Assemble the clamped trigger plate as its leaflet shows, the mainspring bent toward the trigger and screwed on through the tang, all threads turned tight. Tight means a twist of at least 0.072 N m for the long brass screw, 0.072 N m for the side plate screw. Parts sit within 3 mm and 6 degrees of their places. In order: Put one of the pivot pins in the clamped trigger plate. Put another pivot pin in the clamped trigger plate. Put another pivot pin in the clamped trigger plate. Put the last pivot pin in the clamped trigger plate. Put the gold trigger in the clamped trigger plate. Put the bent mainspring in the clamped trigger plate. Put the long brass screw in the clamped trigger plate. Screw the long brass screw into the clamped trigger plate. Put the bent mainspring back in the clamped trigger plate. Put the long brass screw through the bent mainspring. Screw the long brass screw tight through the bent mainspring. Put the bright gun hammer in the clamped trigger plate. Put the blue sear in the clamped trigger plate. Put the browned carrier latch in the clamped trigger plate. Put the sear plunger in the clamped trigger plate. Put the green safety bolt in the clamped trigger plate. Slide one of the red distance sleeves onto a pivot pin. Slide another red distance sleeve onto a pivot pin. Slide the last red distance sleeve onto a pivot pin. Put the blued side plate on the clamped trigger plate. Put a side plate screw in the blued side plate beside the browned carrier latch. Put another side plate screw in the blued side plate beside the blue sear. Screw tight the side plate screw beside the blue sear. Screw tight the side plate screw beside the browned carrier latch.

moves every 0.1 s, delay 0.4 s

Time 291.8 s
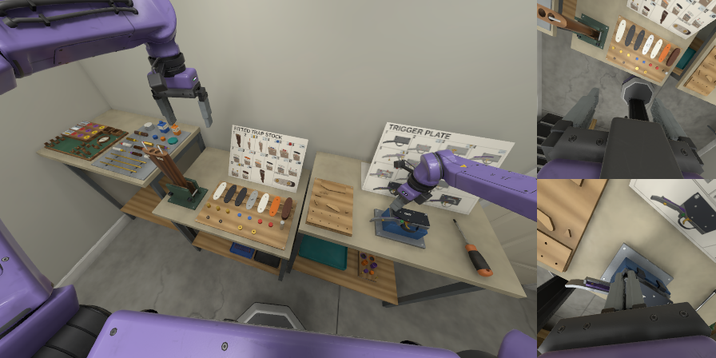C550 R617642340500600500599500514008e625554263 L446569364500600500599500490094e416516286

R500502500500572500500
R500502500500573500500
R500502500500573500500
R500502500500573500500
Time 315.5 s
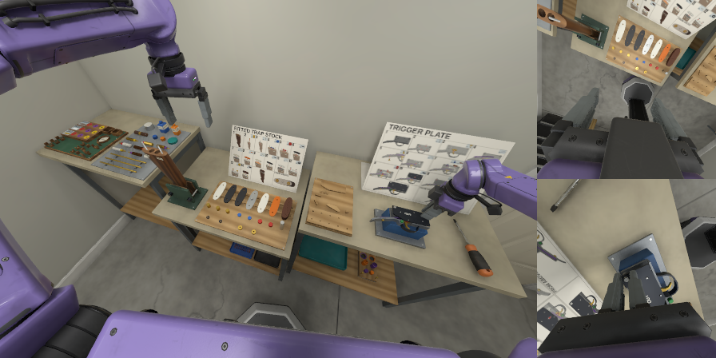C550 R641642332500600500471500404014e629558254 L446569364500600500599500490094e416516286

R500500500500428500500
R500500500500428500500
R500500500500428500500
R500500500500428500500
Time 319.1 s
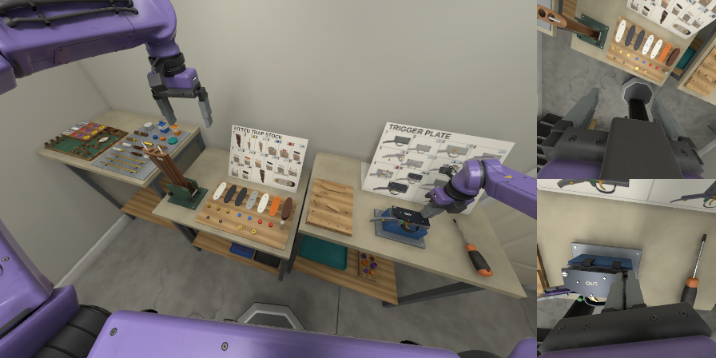C550 R641642332500600500597500476008e629557254 L446569364500600500599500490094e416516286

R499501500500573500500
R499501500500572500500
R499501500500572501500
R499501500500572501500
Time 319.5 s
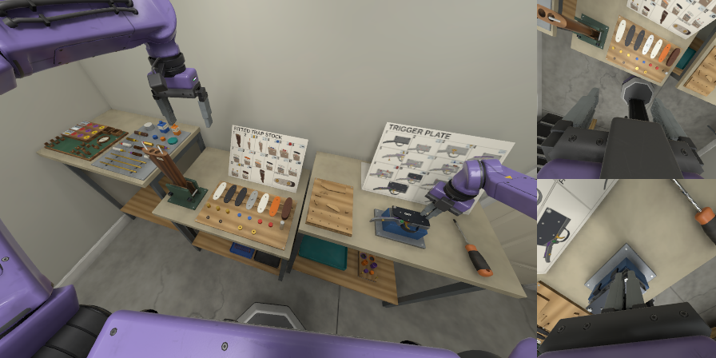C550 R641642332500600500544500410008e629558254 L446569364500600500599500490094e415516286

R499501500500572501500
R499501500500572500500
R499501500500572500500
R499501500500572500500
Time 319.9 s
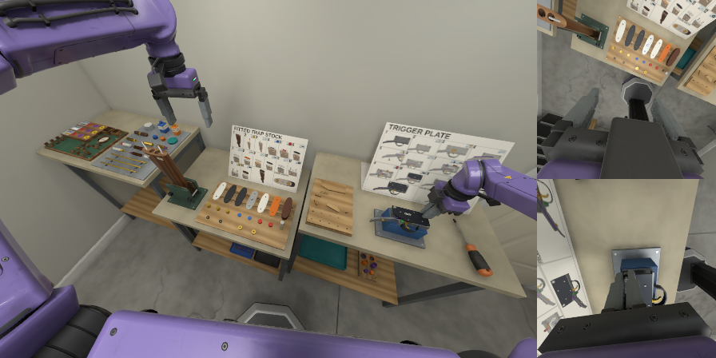C550 R641642332500600500450500414008e630558254 L446569364500600500599500490094e416516286

R499501500500568500500
R499501500500548500500
R500501501500525501500
hold
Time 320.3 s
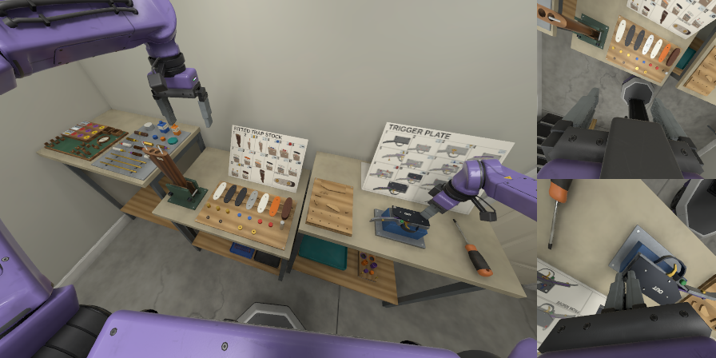C550 R641642332501600500404501472008e630559254 L446569364500600500599500490094e416516286

hold
R500501501500500500500
hold
hold
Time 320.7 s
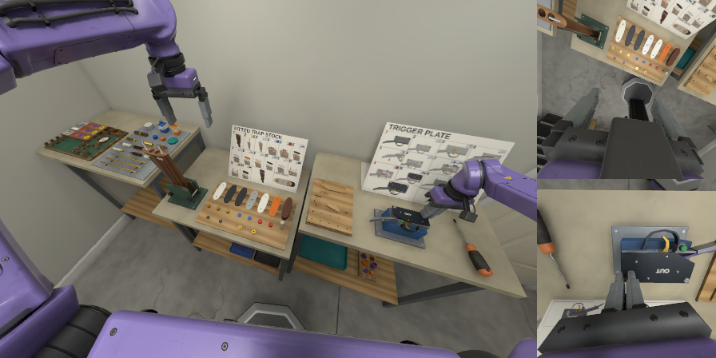C550 R641642332500600500401500515008e630559254 L446569364500600500599500490094e416516286

R500501501500499500510
R500501501500499500506
R500501500
hold
R499501500500496500500
R500501500500476500500
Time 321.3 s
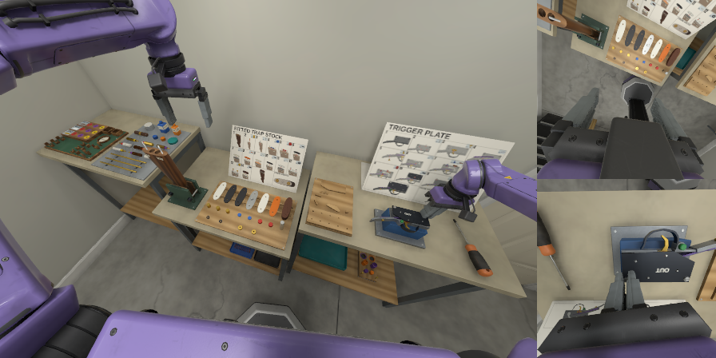C550 R641642332500600500401500515018e630559254 L446569364500600500599500490094e416516286

R500501500500453500500
R500501500500436500500
R500501500500429500500
R500501500500428500500
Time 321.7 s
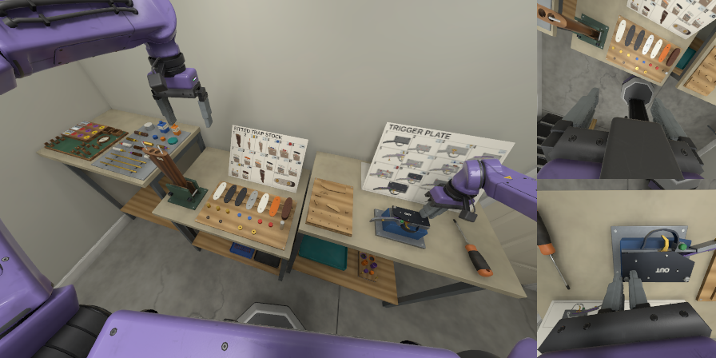C550 R641642332500600500401500512014e630559254 L446569364500600500599500490094e416516286

R500501499500428500500
R500501500500428500500
R500501500500428500500
R500501501500428500500
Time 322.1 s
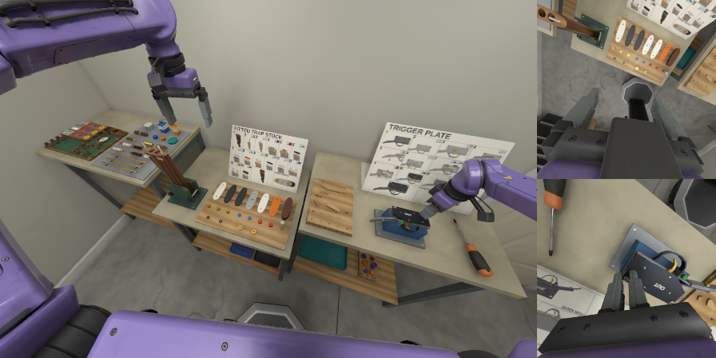C550 R641642332500600500419500442014e630558254 L446569364500600500599500490094e416516286

R500501500500428500500
R500501500500427500500
R500501500500427500500
R500501500500428500500
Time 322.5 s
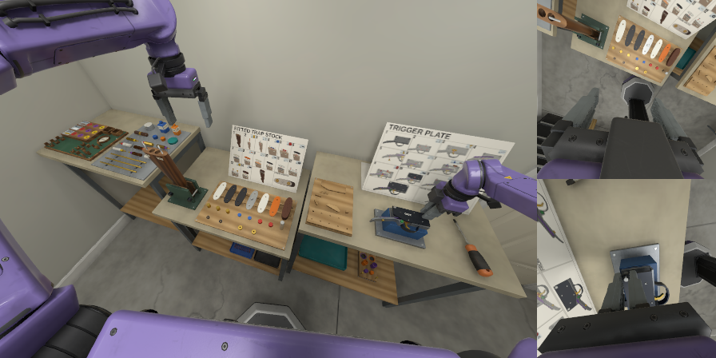C550 R641642332500600500492500400014e630558254 L446569364500600500599500490094e416516286

R500501500500428500500
R500501500500428500500
R500501500500428500500
R500501500500428500500
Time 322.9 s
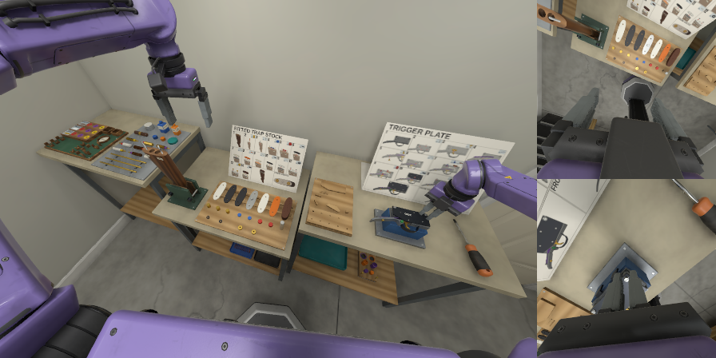C550 R641642332500600500579500438014e629558254 L446569364500600500599500490094e416516286

R501501499500428500500
R501501499500428500500
R501501499500428500500
R501501500500428500500
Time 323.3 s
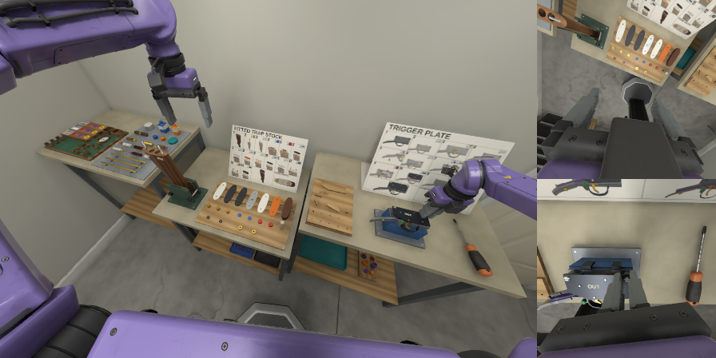C550 R641642332500600500598500520014e629558254 L446569364500600500599500490094e416516286

R501501500500428500500
R501501500500428500500
R501501500500428500500
R501501500500428500500
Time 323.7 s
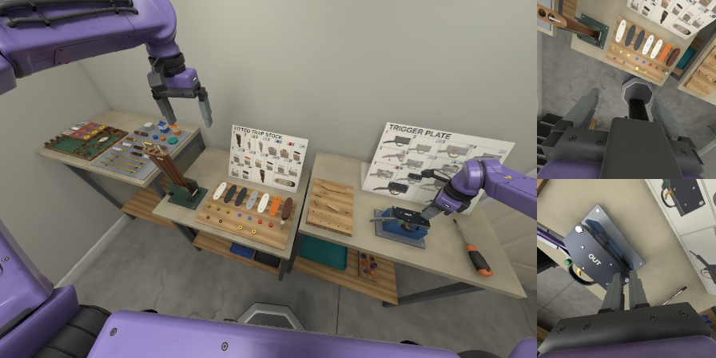C550 R641642332500600500548500588014e629557254 L446569364500600500599500490094e416516286

R501501500500431500486
R501501500500451500500
hold
hold
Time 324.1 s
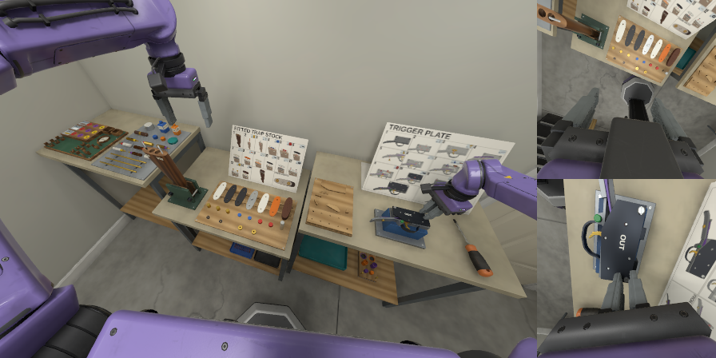C550 R641642332500600500464500593014e629557254 L446569364500600500599500490094e416516286

R500501501500503500500
R500501501500524500500
R500501500500548500500
R500501500500565500500
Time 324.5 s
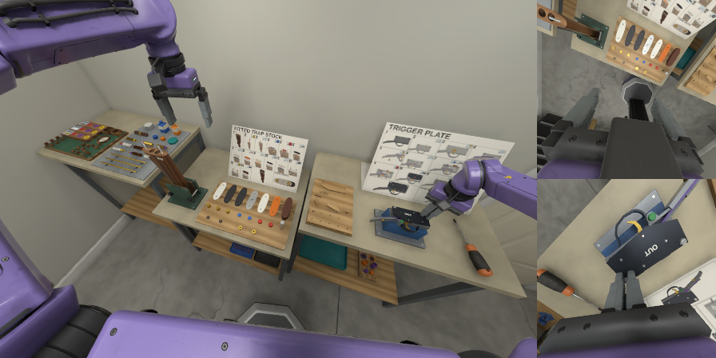C550 R641642332500600500429500570008e629557254 L446569364500600500599500490094e416516286

R500501500500571500500
R500501500500572500500
R501501500500573500500e499498502
R501501500500573500500
